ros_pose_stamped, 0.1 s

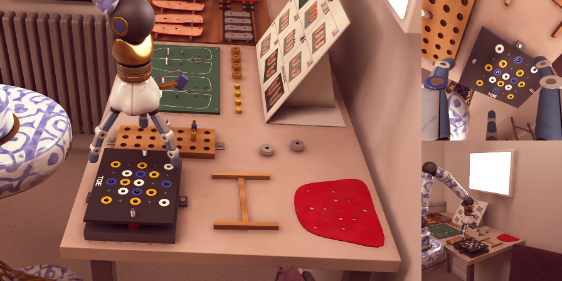R 392 -73 106, 0 0 -100, -2 -100 0, 142, tips 0 -79 147, 74 43 145, -74 43 145. Base. Camera 513 -882 702, 1 81 -58, 100 1 4
pose: {position: {x: 0.3923, y: -0.0728, z: 0.1064}, orientation: {x: -1.000, y: 0.008, z: -0.002, w: 0.002}}
gripper: {position: 0.1421}
thumb: {thumb_x: 0.0000, thumb_y: -0.0786, thumb_z: 0.1474}
index: {index_x: 0.0741, index_y: 0.0430, index_z: 0.1451}
middle: {middle_x: -0.0743, middle_y: 0.0428, middle_z: 0.1448}
base: {forward: 0.0000, left: 0.0000, turn_left: 0.000}

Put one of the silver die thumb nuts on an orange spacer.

thumb: {thumb_x: 0.0000, thumb_y: -0.0820, thumb_z: 0.1469}
index: {index_x: 0.0707, index_y: 0.0410, index_z: 0.1463}
middle: {middle_x: -0.0714, middle_y: 0.0414, middle_z: 0.1468}
base: {forward: -0.0001, left: -0.0001, turn_left: 0.000}
